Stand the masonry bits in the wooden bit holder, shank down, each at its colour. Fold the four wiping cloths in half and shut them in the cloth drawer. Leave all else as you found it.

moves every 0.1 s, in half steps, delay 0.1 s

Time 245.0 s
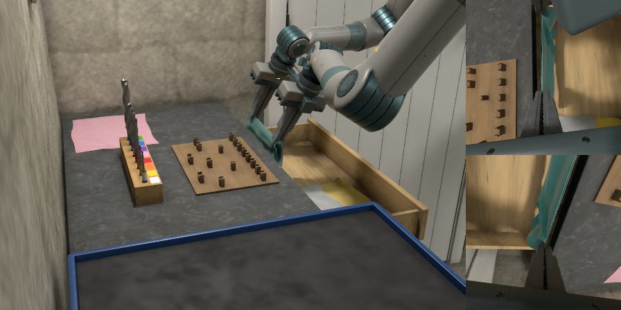C524 R519637627461589524412471463002e622573649 L533637580461589524588528538003e566573480

hold
hold
hold
hold
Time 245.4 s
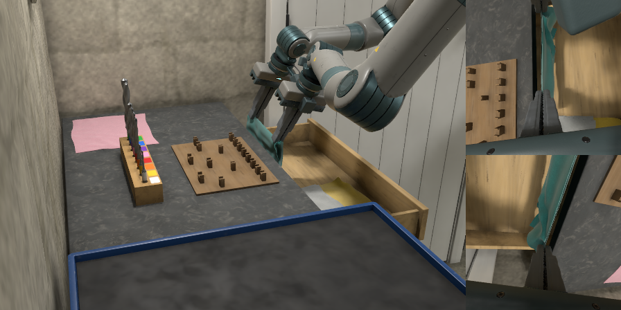C524 R519637627461589524412471463002e622573649 L533637580461589524588528538003e566573480

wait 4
R500498498498500498500
R500498498497500497500
R500498498491502492500
R502498498486502489500
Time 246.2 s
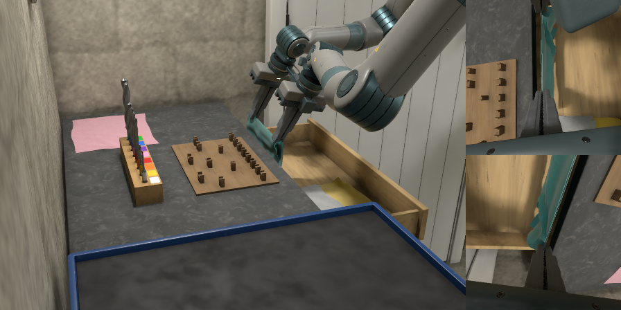C524 R519637627462590523411472463002e621573649 L533637580461589524588528538003e566573480

R500496498483502484500
R502496498481502484500
R500496498481504482500
R500498498481502482500
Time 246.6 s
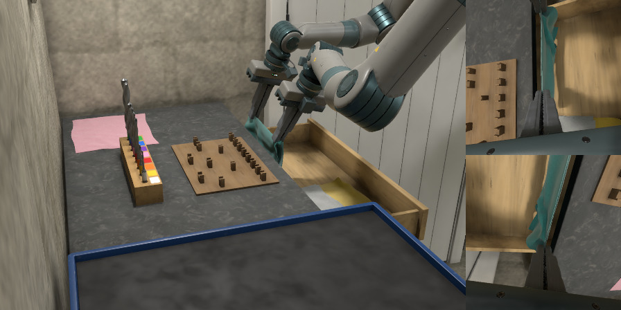C524 R519637627469594516409475466002e618572650 L533637580461589524588528538003e566573480

R500496498483502484500
R502498498484502486500
R502496498488502489500
hold
